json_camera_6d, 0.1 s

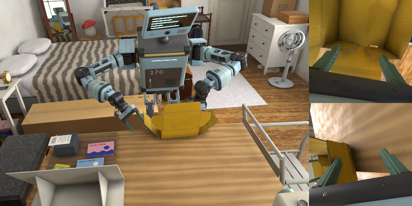R -98 134 1460, 65 76 0, -72 61 32, 85. L 255 90 1487, -7 84 53, -7 -54 84, 88. Base. Camera 1767, -3 -84 -54
{"right": {"position": [-0.098, 0.134, 1.460], "rotation": [-0.246, 0.204, -0.948, -0.723, 0.613, 0.320], "gripper": 0.085}, "left": {"position": [0.255, 0.090, 1.487], "rotation": [-0.995, -0.025, -0.099, -0.070, -0.537, 0.841], "gripper": 0.088}, "base": [0.000, 0.000, 0.000]}

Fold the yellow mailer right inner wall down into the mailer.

{"right": {"position": [-0.069, 0.114, 1.449], "rotation": [-0.226, 0.188, -0.956, -0.762, 0.578, 0.294], "gripper": 0.085}, "left": {"position": [0.256, 0.100, 1.496], "rotation": [-0.995, -0.019, -0.099, -0.073, -0.536, 0.841], "gripper": 0.088}, "base": [0.000, 0.000, 0.000]}
